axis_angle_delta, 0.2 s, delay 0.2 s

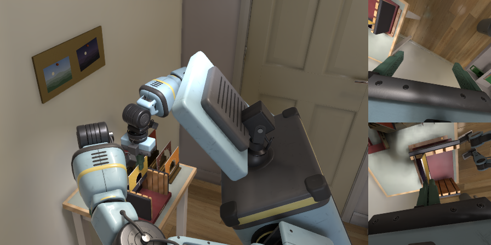R 480 -221 981, 0 0 -100, -95 30 1, 1. L 523 66 1090, 0 0 -100, 0 100 0, 110. Base. Camera 267 721 1770, 5 -84 -53, -100 -8 3

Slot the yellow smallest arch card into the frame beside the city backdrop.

right position: -0.1 0.0 -4.9; rotation: 0.98 0.19 0.05 0.5; gripper: 0.0
left position: 0.0 0.0 0.0
base: 0.0 0.0 0.0
